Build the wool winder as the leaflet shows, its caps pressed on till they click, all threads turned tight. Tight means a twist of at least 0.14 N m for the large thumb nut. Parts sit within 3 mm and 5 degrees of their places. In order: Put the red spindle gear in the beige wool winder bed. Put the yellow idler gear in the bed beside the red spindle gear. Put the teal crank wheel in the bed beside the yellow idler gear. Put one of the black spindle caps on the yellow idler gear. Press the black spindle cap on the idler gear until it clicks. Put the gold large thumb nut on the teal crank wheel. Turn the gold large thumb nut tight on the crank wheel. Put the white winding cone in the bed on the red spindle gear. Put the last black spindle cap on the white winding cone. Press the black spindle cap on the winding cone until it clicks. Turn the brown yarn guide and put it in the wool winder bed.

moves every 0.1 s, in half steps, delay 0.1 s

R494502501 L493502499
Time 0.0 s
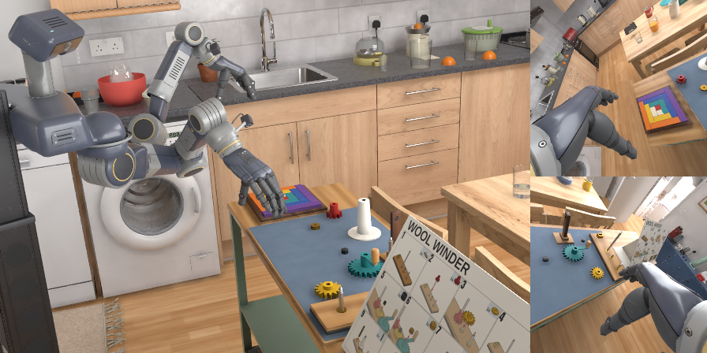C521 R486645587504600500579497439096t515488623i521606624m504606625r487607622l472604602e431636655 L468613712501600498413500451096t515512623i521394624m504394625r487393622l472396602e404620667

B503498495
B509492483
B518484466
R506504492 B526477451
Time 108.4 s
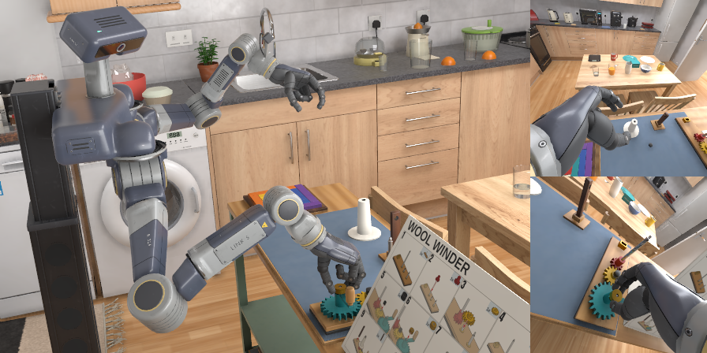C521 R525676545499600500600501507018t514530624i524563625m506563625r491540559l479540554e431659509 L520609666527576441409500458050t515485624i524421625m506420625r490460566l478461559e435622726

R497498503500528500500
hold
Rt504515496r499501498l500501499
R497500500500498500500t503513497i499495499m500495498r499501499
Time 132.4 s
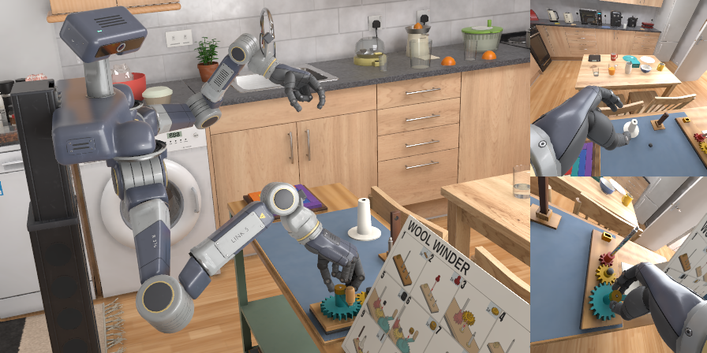C521 R525676545501600500599499488018t514529625i523562625m506563625r490542557l478542551e433661511 L520608666528576441409500458050t515485624i524421625m506420625r490460566l478461559e435622726

R497500500500436503500t500499500i500501500m500501500l500500501
R496502499502420501500t500498500i500503500m500503500r500499500
R496502499502414501500t500498500i500504500m500504500
R496502499500412500500
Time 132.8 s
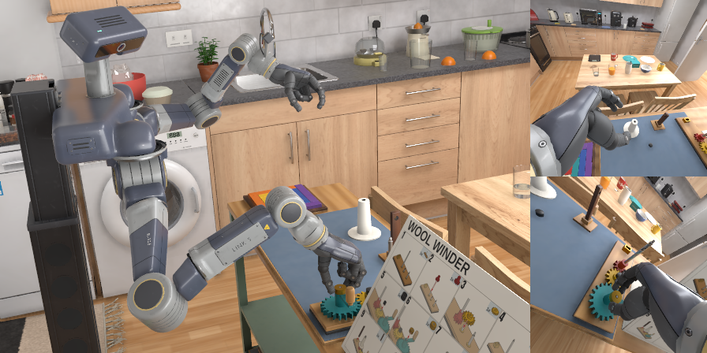C521 R525676545499600500594501535023t515526625i524564625m506565625r491541557l478542552e431659509 L520608666528576441409500458050t515485624i524421625m506420625r490460566l478461559e435622726

R496500499500412500500t499499499m500501500
R496500499501412498500m500499500e581456502
R496500499501412498500m500499500r500500502l500499501
R496500499500412500500t501500500r500500503
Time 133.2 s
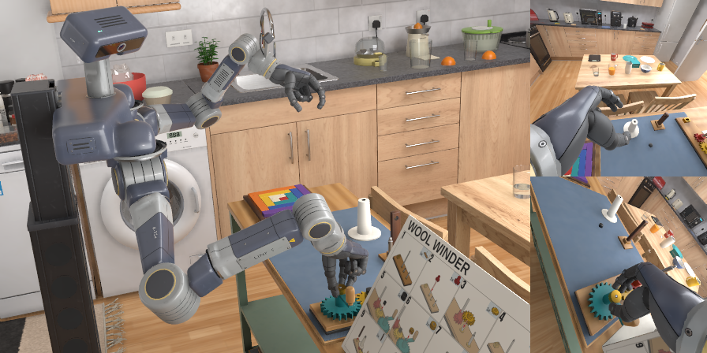C521 R525676545500600500545500589026t514525624i524567625m506566625r491541557l478542552e440651507 L520609666528576441409500458050t515485624i524421625m506420625r490460566l478461559e435622726

R494500501500412500500t501501500m500501500r500499503l501498503
R495500503500412500500i500501500r500500506
R495500503500426500500e599446540
R494500501500460500500m501500500l500500502
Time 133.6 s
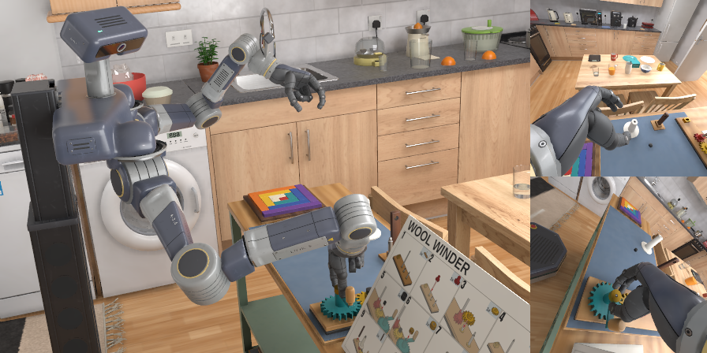C521 R525676545500600500489500599026t515526624i524567625m506567625r491540562l479540555e452645510 L520609666528576441409500458050t515485624i524421625m506420625r490460566l478461559e435622726

Rr499500502l500500502
Rr499500502
Rl500500502
Rr500500501
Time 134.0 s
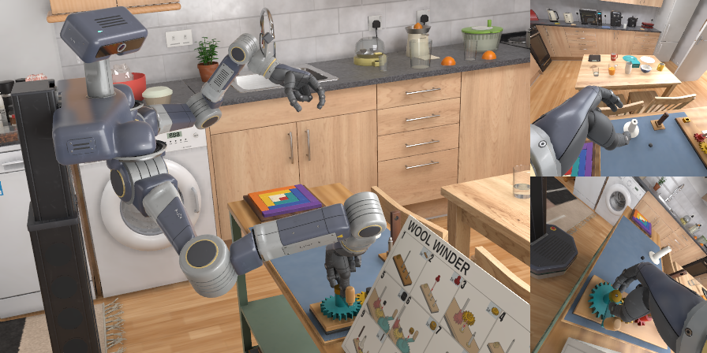C521 R525676544500600500479500598026t515526624i524568625m507567625r490540566l478540558e456642511 L520608666528576441409500458050t515485624i524421625m506420625r490460566l478461559e435622726

Rt500502500i500497500m500498500l500500502
R495500503500502500500t500505500i500495500m500495500
R495500503500506500500i500495500
R494500501500524500500t500499500i500494500m500495500
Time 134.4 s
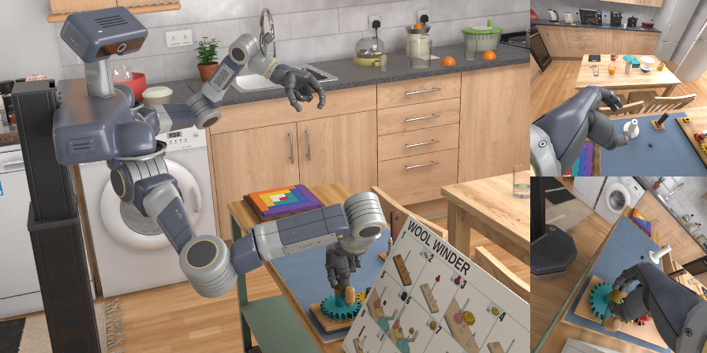C521 R525676545500600499480500598022t515528624i524564626m507565625r490540566l478539559e456642511 L520609666528576441409500458050t515485624i524421625m506420625r490460566l478461559e435622726

R494502501500550500500t501503499i500498499m500499499
R494502501500578500500t501509498i499497499m499497499r500500498l501500499
R496502499500598500500t502515496i499495498m499495497r500500497l501500497e460532495
R497500500501606498500t502515496i499494498m499494497
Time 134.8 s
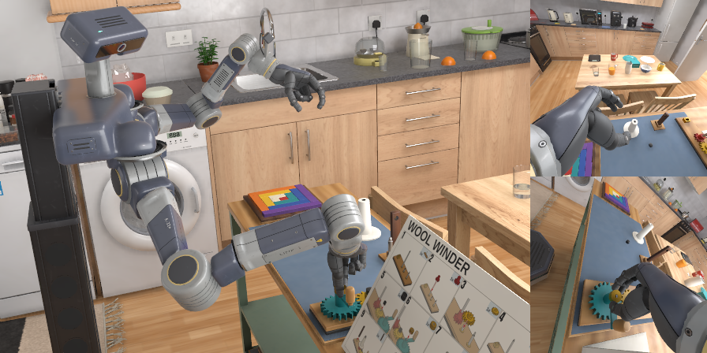C521 R525676545499600499535501594019t514529624i524563625m506564625r490540565l479540558e443650507 L520608666527576441409500458050t515485624i524421625m506420625r490460566l478461559e435622726

R496500502501608498500i499493498m500493497r500500497l501500497
R496500502501608498500i498492498r500500497
R497500503500606500500l500500498e509530520
R496500502500604500500r500500497l500500498
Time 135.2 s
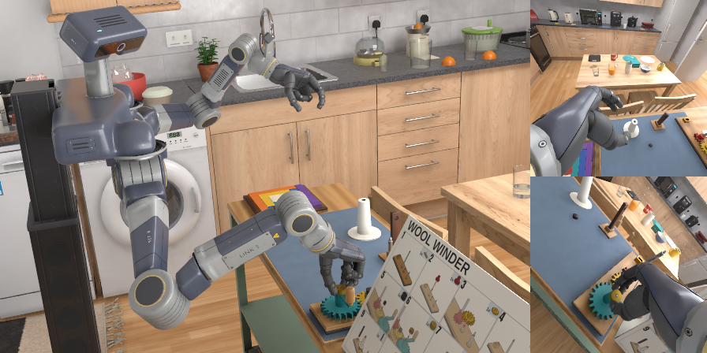C521 R525676545499600500592501539018t514530624i524562625m506563625r490540561l479540555e431659509 L520609666528576441409500458050t515485624i524421625m506420625r490460566l478461559e435622726

R496500502500604500500
R497500500500578500500i499493498m500494498r500501497l500501498
R497500500500536500500
R497500500500508500500
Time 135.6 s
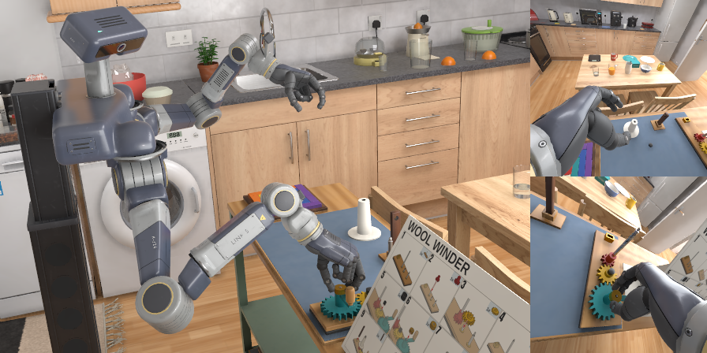C521 R525676545500600500599500486018t514529624i524562625m506563625r490540558l479540553e433662512 L520609666527576441409500458050t515485624i524421625m506420625r490460566l478461559e435622726

Rr500501498l500501498
Ri499494498
R496500502499480502500t501507499i499497499m500497499r500500499l500500499
R496500502499452502500t500499500i500501500m500501500r500499501l500499501
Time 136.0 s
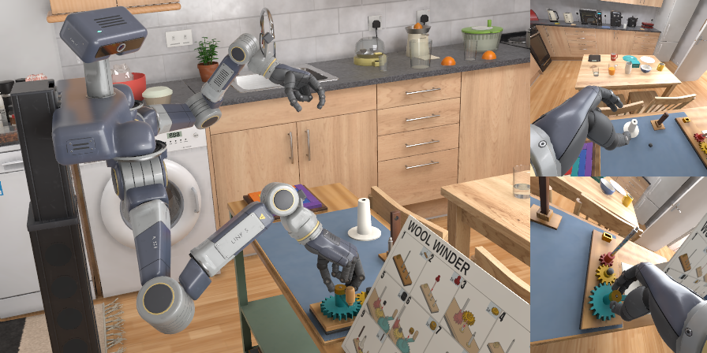C521 R525676545500600500599500487018t514529624i524562625m506563625r490541556l478541551e434662512 L520608666528576441409500458050t515485624i524421625m506420625r490460566l478461559e435622726

R496500499500426503500t500498500i500502500m500502500
R496502499502408501500t500498500i500503500m500503500r500500501
R496502499502398501500t500498500
R497500497500392500500
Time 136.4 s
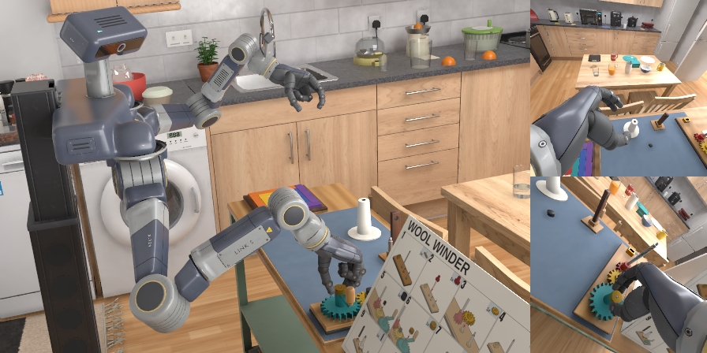C521 R525676545499600500585501553024t514526624i524565625m506566625r490541558l478540552e433658509 L520608666528576441409500458050t515485624i524421625m506420625r490460566l478461559e435622726

R496500499501390498500t500500499i500503500m500501500r500500502l501500502e591446500
R494500501501390498500t501500500i500502500r500500504
R494500501501414498500m500501500l501499505
R496498502501458498500r500500502l500499504
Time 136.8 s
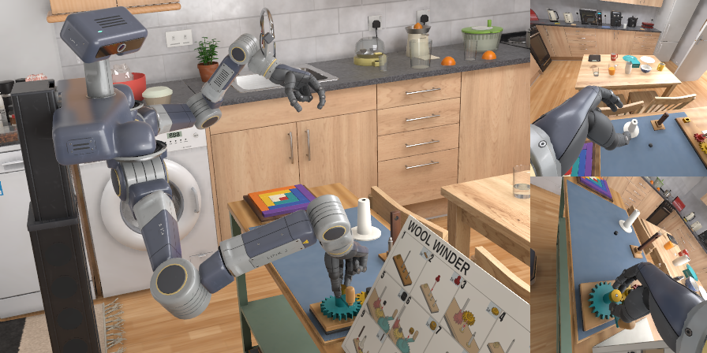C521 R525676545500600500525500597026t514526624i524567626m506567625r490541561l479540555e445650508 L520609666528576441409500458050t515485624i524421625m506420625r490460566l478461559e435622726

Rr500500502l500499504
Rr500500502l500500502
Rl500500502
Rr500500502
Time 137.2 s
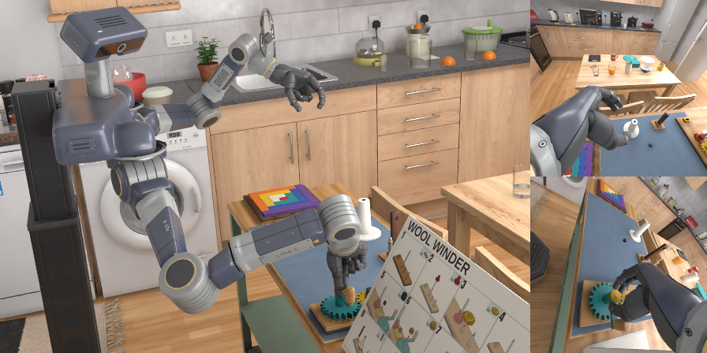C521 R525676545500600500520500598026t515526624i524567626m506567625r490541563l479539559e446649509 L520608666528576441409500458050t515485624i524421625m506420625r490460566l478461559e435622726

R496502502t500504500i500495500m500496500r500500503
R496502502500502500500t500505500m500495500
R494502501500508500500t500505500i500494500m500495500
R494500501500530500500t501500500i500499500m500495500
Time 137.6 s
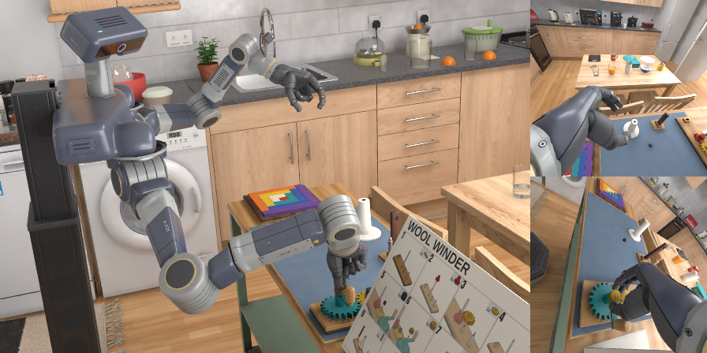C521 R525676545500600500523500597021t514528625i524564626m506564626r490541566l478539560e446650509 L520609666528576441409500458050t515485624i524421625m506420625r490460566l478461559e435622726

R494502501500556500500t501506499i500497499m500498499r500500499e496510505
R494502501500582500500t502511497i499495498m500496498r500500497l501500498
R496502499500600500500t502516496i499493498m499494497
R496500502501604498500r500500497l501500497e489518507
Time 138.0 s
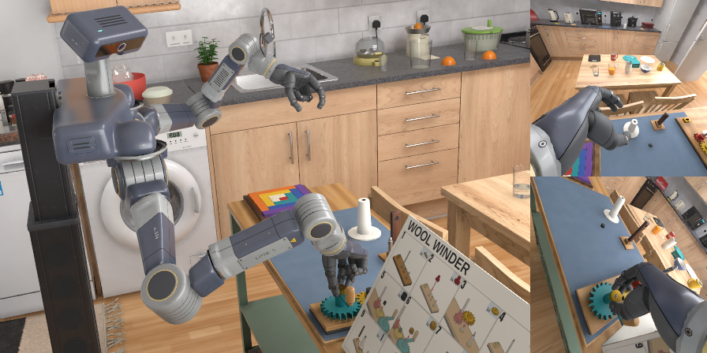C521 R525676545499600499573501569018t514530624i524563625m506563625r491541564l479539558e435656508 L520608666528576441409500458050t515485624i524421625m506420625r490460566l478461559e435622726

R496500502501604498500i499492498m499492497r500500497
R496500502500604500500t502514496l501500497
R499500502500602500500r499500497
R499500502501570498500
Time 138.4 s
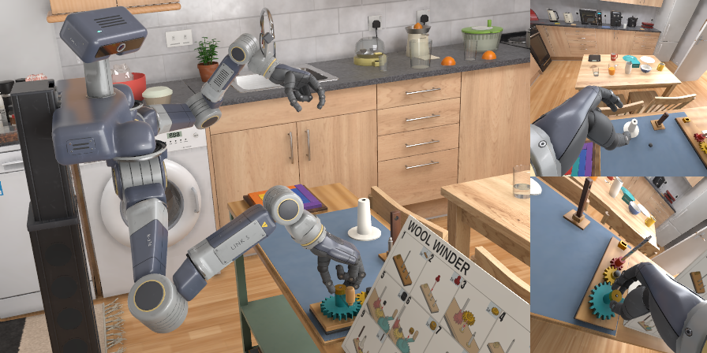C521 R525676545499600500600501507018t514530624i524562626m506563625r491540561l479539555e431659509 L520609666527576441409500458050t515485624i524421625m506420625r490460566l478461559e435622726

R497498500501528498500t503515496r500500497l500500498
hold
hold
R494500501499470502500t503513496i499495498m500494497r500501499l500501499
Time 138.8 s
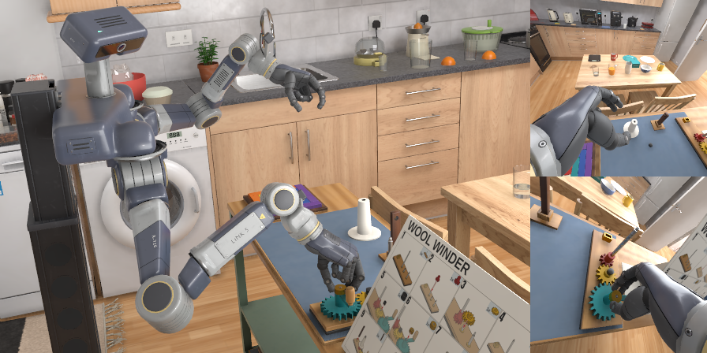C521 R525676545500600500599500485018t514529624i524561625m506562625r491540558l479539553e434661511 L520608666527576441409500458050t515485624i524421625m506420625r490460566l478461559e435622726

R494500501499440502500t501506499i499498499m500498499e520476488
R496500499502418501500t499499500i500501500m500501500r500500501l500500501
R496500499502402501500t499498500i500501500m500502500
R496502499500394500500t499497500i500502500m500503500
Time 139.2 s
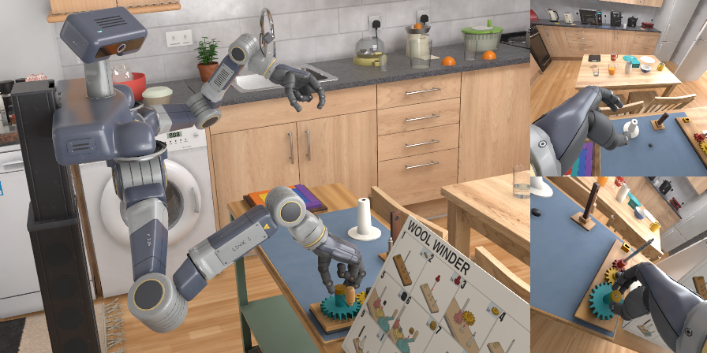C521 R525676545499600500590501543021t514527625i524563626m505564625r491540559l479540553e431657508 L520608666528576441409500458050t515485624i524421625m506420625r490460566l478461559e435622726

R494502501501392498500t499497500i500503500m500503500
R494500501501390498500t500498500e599448509
R496500502501394498500i500503500
R496498502501432498500t501501500r500500502l500500502
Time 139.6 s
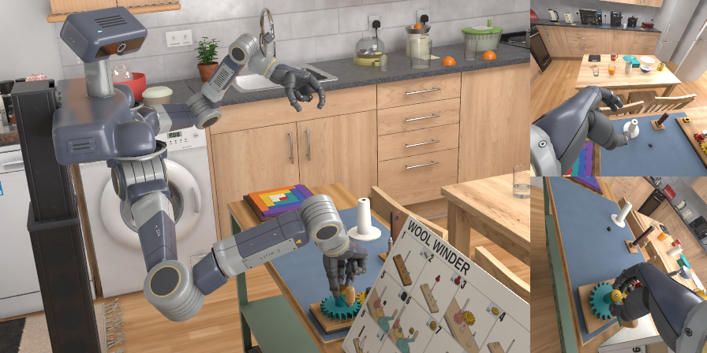C521 R525676545499600499540501592026t514525625i524566626m505567625r491540559l479540554e440652507 L520608666528576441409500458050t515485624i524421625m506420625r490460566l478461559e435622726

R496498502501474498500i500501500m501501500r500498503l500500503
R494500501r500498503l500500503
Rr500500502l500500503
Rr500500502
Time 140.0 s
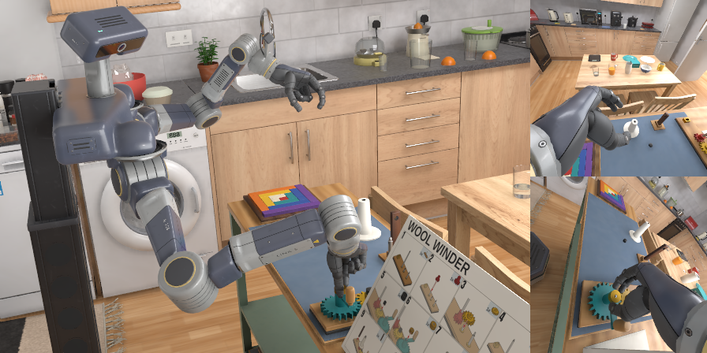C521 R525676545500600500520500598027t514526625i524568626m506567625r491539562l479540557e446648508 L520609666528576441409500458050t515485624i524421625m506420625r490460566l478461559e435622726

Rl500500502
Rr499500502
R494502501t501500500
R493500499
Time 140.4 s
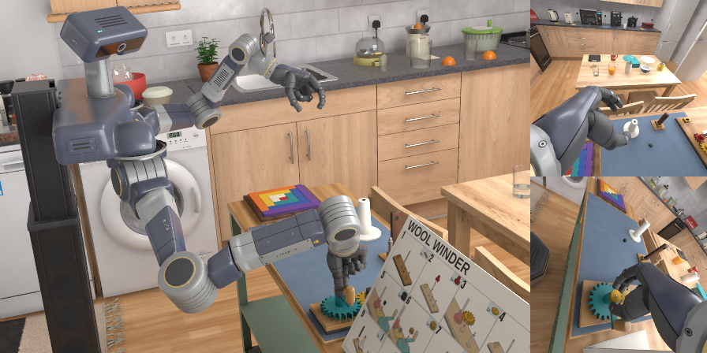C521 R525676545500600500520500598027t514526625i524568626m506568625r490539565l478539559e446648508 L520609666527576441409500458050t515485624i524421625m506420625r490460566l478461559e435622726

Rr500501501
hold
Rr500501501
Rt500506500i500494500m500495500
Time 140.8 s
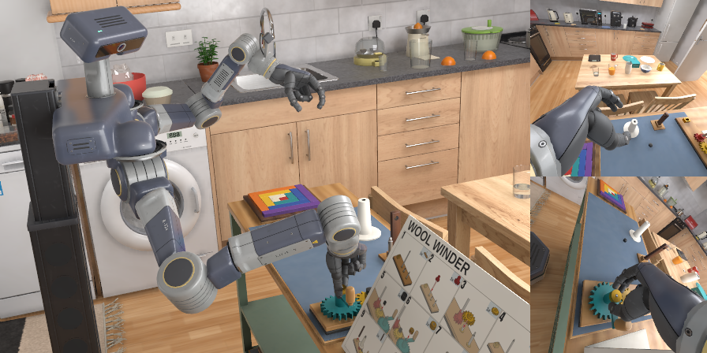C521 R525676544500600500520500598027t515526625i524568626m506568625r490540565l478540559e446648508 L520608666528576441409500458050t515485624i524421625m506420625r490460566l478461559e435622726

R496500502500502500500
R496500502500516500500t500506500i499494500m500495500
R494502501500540500500t500503499i499498499m500499499
R494502501500566500500t501510497i499495498m500496498r500500499l501500499e489512501
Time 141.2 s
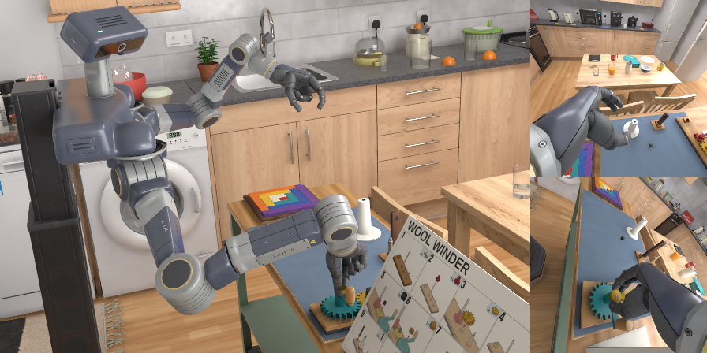C521 R525676545500600500534500594020t514529625i524563626m507564626r490540566l478540559e443650508 L520609666527576441409500458050t515485624i524421625m506420625r490460566l478461559e435622726

R496502499500590500500t502516495i499493498m499493497r500500497l501500497
R497500500500604500500t503519494i499491498m499491497
R496500502500606500500i498491497r500500497e500530518
R496500502501604498500r500500497l500500498e523534529
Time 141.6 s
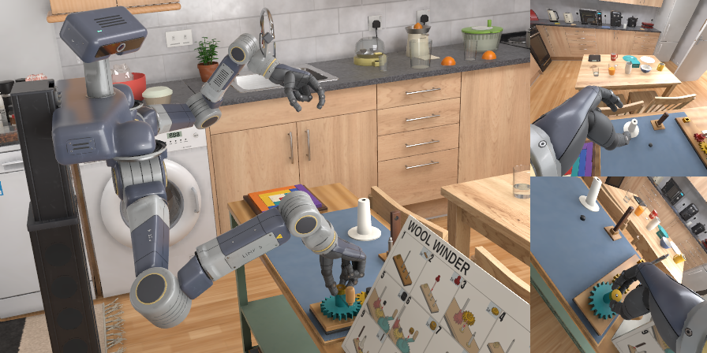C521 R525676545499600499583501555018t515531624i524563626m506564625r490540563l479540556e433655507 L520608666528576441409500458050t515485624i524421625m506420625r490460566l478461559e435622726

R497502500501606498500i498491497l501500498
R498500499500594500500r500500497l500501498
R498498499500554500500t508518495m500491496r500501497l500501498
hold
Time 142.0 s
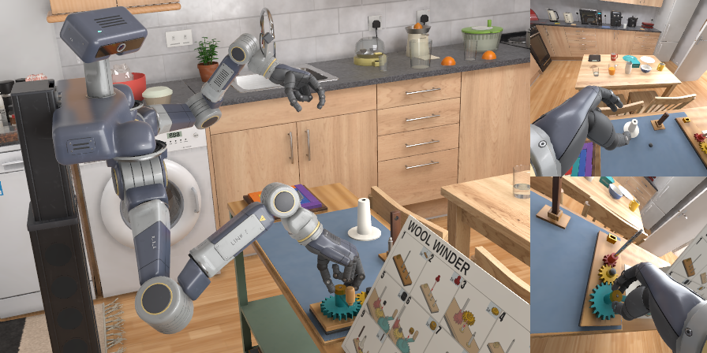C521 R525676545500600500599500486017t509530624i524561625m506565626r490540559l479541554e434663512 L520609666527576441409500458050t515485624i524421625m506420625r490460566l478461559e435622726

Rt512518495i498494498m500490496r500501498l500501498
hold
R497500495t504512497i499496499m500493498
R497500495500500500500t496502499i500499500m500498499r500500501l500499501
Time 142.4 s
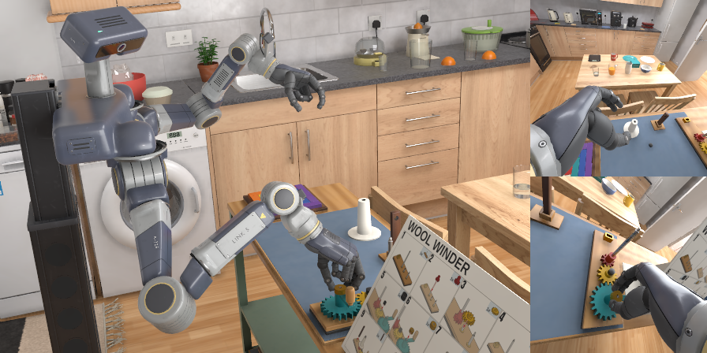C521 R525676546500600500599500486017t516530625i524560625m507565626r490541558l478541552e434663512 L520609666528576441409500458050t515485624i524421625m506420625r490460566l478461559e435622726

R497502495500494500500t494498500i500501500m500501500
R497502495500476500500t495497500i500503500m500502500
R495502493500456500500t497497500i500504500m500503500
R495502493502438501500m500503500e520474488
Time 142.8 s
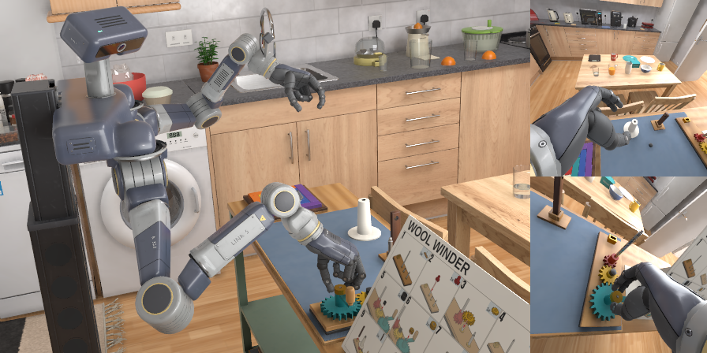C521 R525676545500600500600500498022t511527625i524563625m507567626r490541559l478540553e433663512 L520609666528576441409500458050t515485624i524421625m506420625r490460566l478461559e435622726

R495502496502428501500i500502500m500501500e529470487
R497502497500424500500
R497502500501422498500
R497500500501422498500
